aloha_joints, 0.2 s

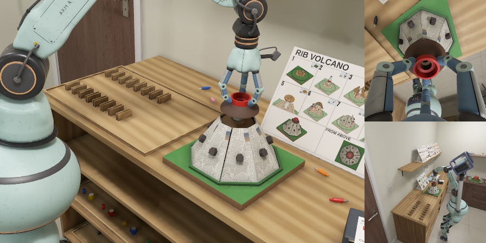R joints 35 28 87 5 59 111, 441 -312 1025, 1 0 -100, -85 -52 -1, 47, tips 0 -29 145, 28 17 146, -27 18 146. Torso joints 287. Base. Camera -461 -985 1567, 62 62 -49, 71 -70 3
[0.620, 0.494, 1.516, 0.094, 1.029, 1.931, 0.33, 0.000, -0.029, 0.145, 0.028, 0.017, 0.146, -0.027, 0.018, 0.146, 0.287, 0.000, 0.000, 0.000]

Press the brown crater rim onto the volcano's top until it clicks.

[0.619, 0.493, 1.518, 0.093, 1.027, 1.933, 0.23, 0.000, 0.006, 0.125, -0.017, -0.008, 0.111, 0.016, -0.010, 0.111, 0.287, 0.000, 0.000, 0.000]
